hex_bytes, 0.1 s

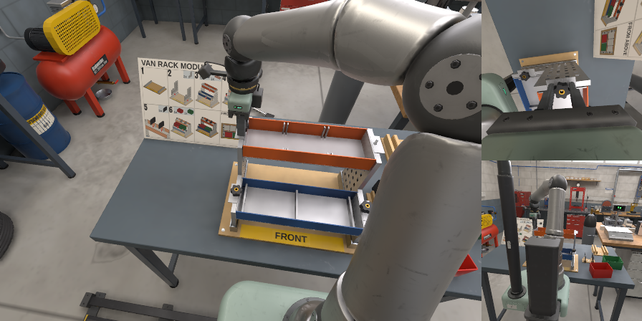R 5 426 456, 0 100 0, 19 0 98, 29. Base. Camera 682, 0 78 62, 100 0 0

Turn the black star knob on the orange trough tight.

7F9802800800800800A28800800800
